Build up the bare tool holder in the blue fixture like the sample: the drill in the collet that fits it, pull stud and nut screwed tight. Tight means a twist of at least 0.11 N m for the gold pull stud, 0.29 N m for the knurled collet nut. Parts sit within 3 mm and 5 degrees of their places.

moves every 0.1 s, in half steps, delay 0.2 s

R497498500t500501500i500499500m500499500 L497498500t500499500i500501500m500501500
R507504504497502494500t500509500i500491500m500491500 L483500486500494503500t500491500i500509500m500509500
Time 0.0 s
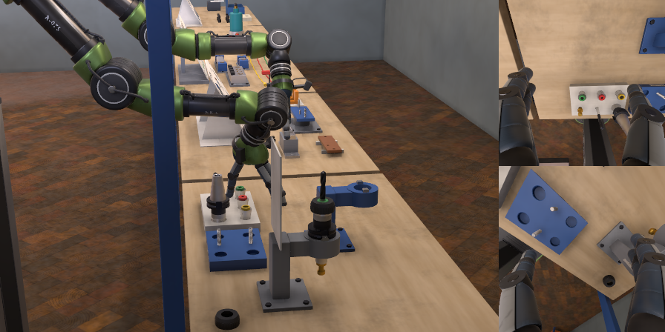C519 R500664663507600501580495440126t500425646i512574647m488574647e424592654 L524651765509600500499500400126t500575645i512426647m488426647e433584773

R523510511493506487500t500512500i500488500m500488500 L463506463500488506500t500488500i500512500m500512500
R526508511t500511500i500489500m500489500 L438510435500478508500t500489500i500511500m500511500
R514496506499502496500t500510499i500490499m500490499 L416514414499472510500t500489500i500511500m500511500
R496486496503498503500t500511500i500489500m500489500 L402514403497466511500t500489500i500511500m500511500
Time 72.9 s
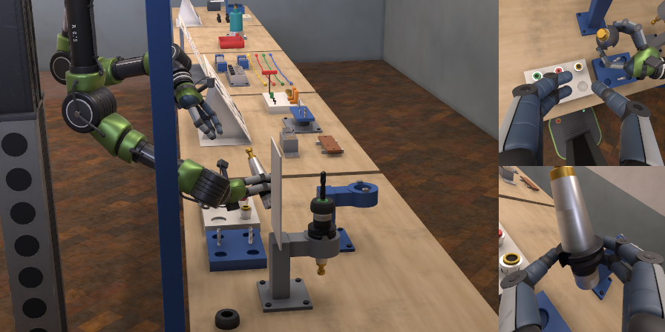C519 R511668700578512562550429451051t500461645i512533646m488524646e402613680 L472643735561575475473490404026t500522645i512479647m488479647e362609798

R578378487440508430500t500534490m500482494 L480472528493506456500
R574372491445508428500 L480470528493504459500
R569368495446506427500 L479470527493502459500
R568364500447504425500i500477493 L479470524491502460500
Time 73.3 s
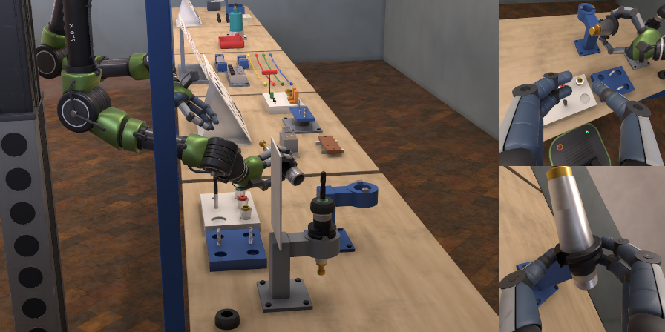C519 R523653697582504557522406475051t500459645i512531646m488522645e399613680 L470639738575559470468492406026t500522645i512479647m488479647e350605800

R566360504447500425500 L479472524491502460500
R566358504447498425500 L479472521493502462500
R566356507446494427500 L480470520491500463500
R566356507445492428500 L480468520491500463500
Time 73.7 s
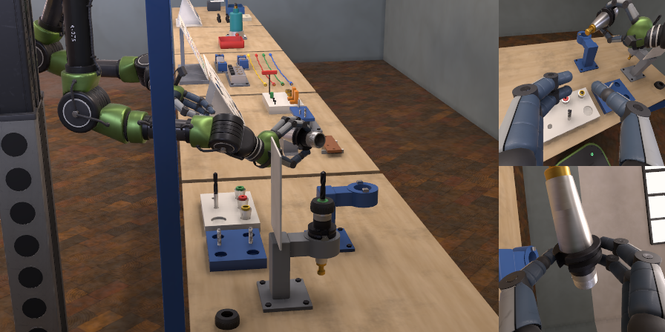C519 R535630698580485558476403507051t500458645i512531646m488522645e402613680 L467634742586538466465496406026t500522645i512479647m488479647e342601800

R568356508445490431500 L480466520490498462500
R569358507442488434500 L480468520490498465500
R572360504439486437500 L480470517491498469500
R575364501435486441500 L483474514493498473500
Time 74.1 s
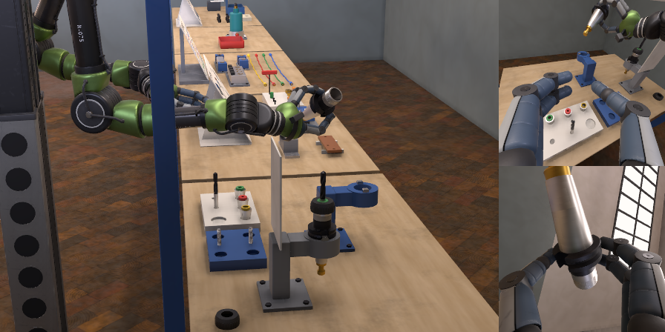C519 R546608699568475569441426531051t500459645i512531646m488522645e412612678 L464628745592519465465499406026t500522645i512479647m488479647e336598798

R582370497430486445500
R586380493429488449500
R581400487436490459500 L494496503499500496500
R568426486448494471500
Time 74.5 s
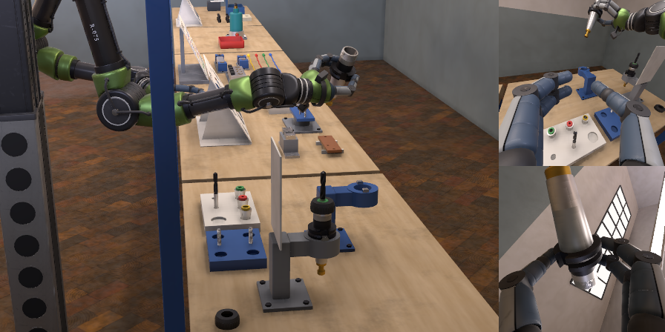C519 R557591700556482581421458545051t500459645i512531646m488522645e430609675 L463625747594508466466500406026t500522645i512479647m488479647e334597797

R544452487466498480500
hold
R504484499493500496500
hold
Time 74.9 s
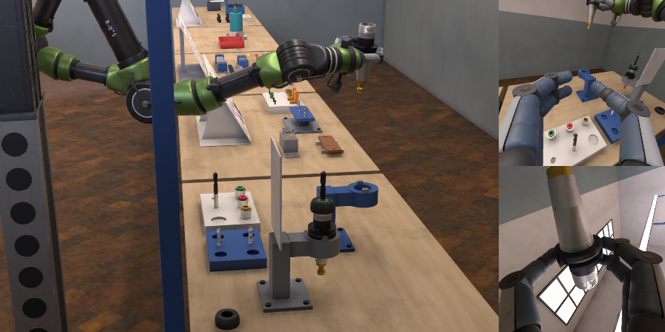C519 R568581698551496586415484550051t500460645i512532646m488523645e443604673 L463625747594507466466500406026t500522645i512479647m488479647e334597797

hold
hold
hold
R496492501
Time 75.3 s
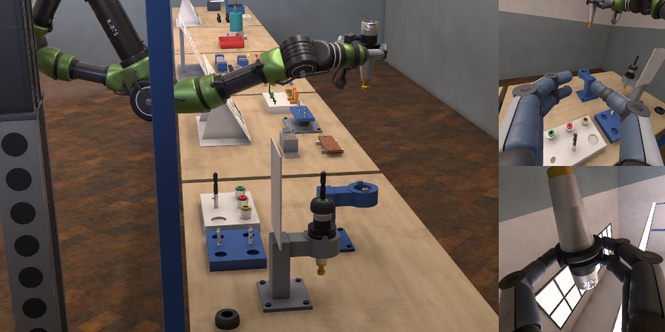C519 R569581698551497586415486550051t500460645i512532646m488523645e443604673 L462625747594507466466500406026t500522645i512479647m488479647e334597797

hold
R494490503
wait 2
R494492503
hold
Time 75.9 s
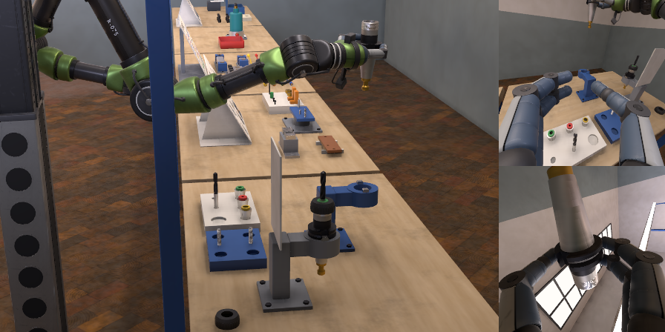C519 R569581698551497586415486550051t500460645i512532646m488523645e443604673 L463625747594507466466500406026t500522645i512479647m488479647e334597797

hold
R496494501 L496500501
R496500501e503508500 L496508501e501510499
R496512501e503518500 L496518501e501520499
R494524503e503532500 L496530501e501534499
R494536503e503544500 L496542501e501546499
